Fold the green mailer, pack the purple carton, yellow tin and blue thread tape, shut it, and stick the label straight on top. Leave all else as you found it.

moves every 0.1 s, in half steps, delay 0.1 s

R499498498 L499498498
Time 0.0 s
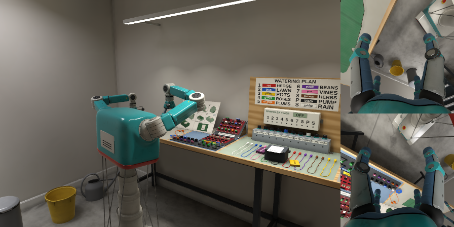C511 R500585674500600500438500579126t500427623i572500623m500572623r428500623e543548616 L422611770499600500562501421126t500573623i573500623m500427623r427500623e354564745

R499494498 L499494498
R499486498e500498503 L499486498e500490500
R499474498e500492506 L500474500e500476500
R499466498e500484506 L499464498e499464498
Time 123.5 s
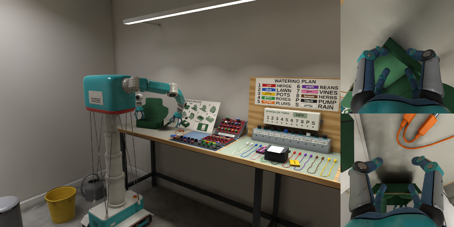C511 R510629815467593517409474467080t500453623i548500624m500547623r454500623e507542746 L424624854498600498414499552056t500535623i534500623m500466623r465500623e354574865

R445444529496500495500e500446518
R445452529496500495500e496458520
R445466529499500496500e491464523
R447474527499500496500
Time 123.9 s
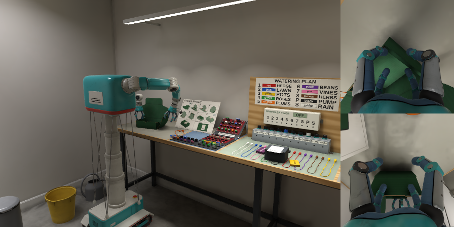C511 R498618821469594515409475468080t500453623i548500624m500547623r454500623e508531749 L424624854498600498414499552056t500535623i535500623m500466623r465500623e354575865

R447478527497500497500 Li516500503
R441486532496500495500
R432500537496500493500
R430516539496500493500e463496555 Li516500504
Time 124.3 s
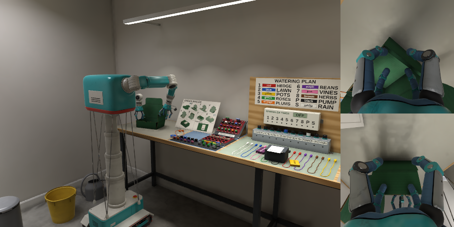C511 R486613827472595514408478468080t500453623i548500624m500547623r454500623e504526756 L424624854498600499414499552056t500535623i535500623m500466623r465500623e354574865

R437530534496500493500
R454536524496500493500
R471536515498500494500
R484536509498500494500
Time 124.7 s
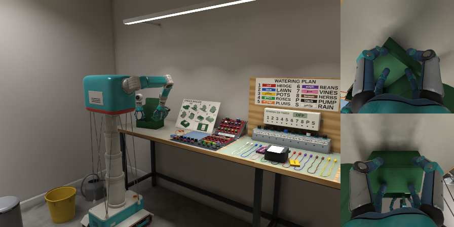C511 R473619834478597511407483468080t500453623i548500624m500546623r455500623e496527768 L424624854498600498414499552056t500535623i535500623m500466623r465500623e354574865

R490534506496500493500r497500500
R494524502
R498510501497498497500
Li517500504
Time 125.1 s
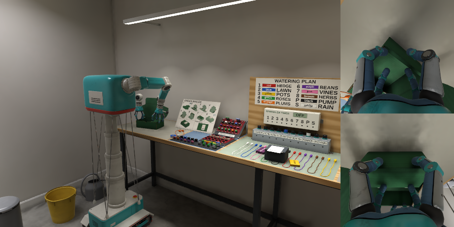C511 R470626836482598509406486469080t500453623i548500624m500546623r453500623e492531772 L424624854498600498414499552056t500535623i535500623m500466623r465500623e354574865

hold
Rt500501500m500499500r501500500
R502502499494500490500t500505500i496500499m500495500r505500500
R500504500485500471500e453476546
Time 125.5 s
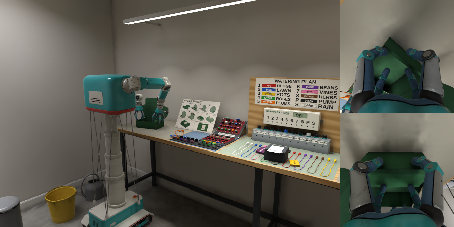C511 R470626836483598508406486468080t500453623i548500624m500546623r452500623e492532772 L424624854498600498414499552056t500535623i535500623m500466623r465500623e354574865

R500508503484500469500t500505500i495500500m500495500r505500500
R507512505t500505500i495500500m500495500r505500500
R511518504499500496500t500499500i495500500m500495500r505500500
R510522502t500498500i495500500m500495500r505500500
